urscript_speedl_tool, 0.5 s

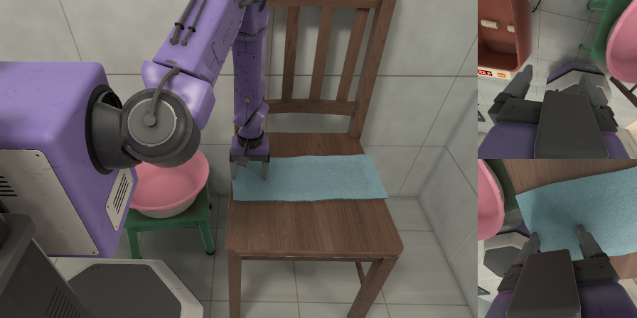R 26 684 654, 0 100 0, 100 0 -3, 75. L -571 667 688, 0 100 0, 100 0 -2, 94. Camera 1154, 0 69 72, 100 1 0

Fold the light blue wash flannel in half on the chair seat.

speedl(in_tool([0.001, 0.006, -0.002, 0.02, 0.00, 0.00]), a=5) # right
rq_move(129) # right
speedl(in_tool([0.000, 0.000, 0.000, 0.00, 0.00, 0.00]), a=5) # left
rq_move(0) # left
